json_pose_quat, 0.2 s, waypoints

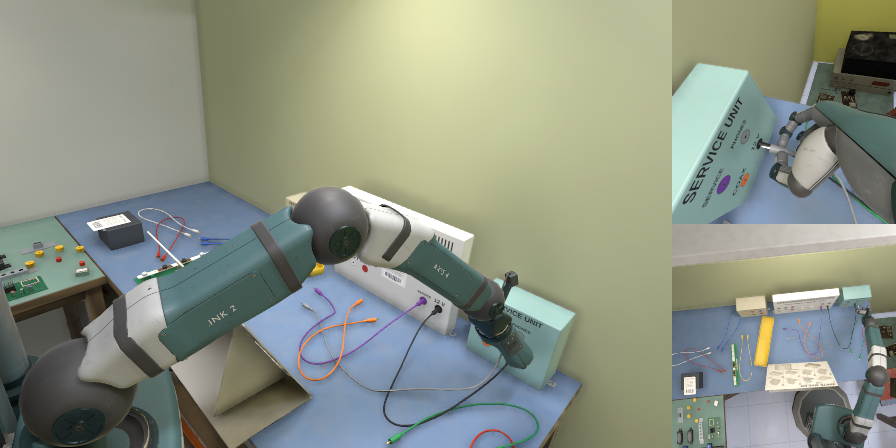R 806 47 108, 45 61 -65, 32 -79 -52, 0, tips 17 35 106, 23 55 108, 7 45 62. Base. Camera 157 -439 720, 39 81 -43, 91 -41 5
{"arm": {"position": [0.806, 0.047, 0.108], "rotation": [0.311, -0.905, -0.084, -0.277], "gripper": 0.000, "thumb": [0.017, 0.035, 0.106], "index": [0.023, 0.055, 0.108], "middle": [0.007, 0.045, 0.062]}, "base": [0.000, 0.000, 0.000]}

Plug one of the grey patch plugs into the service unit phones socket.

{"arm": {"position": [0.824, 0.051, 0.100], "rotation": [0.311, -0.905, -0.085, -0.278], "thumb": [0.019, 0.047, 0.100], "index": [0.021, 0.044, 0.101], "middle": [0.007, 0.045, 0.063]}}
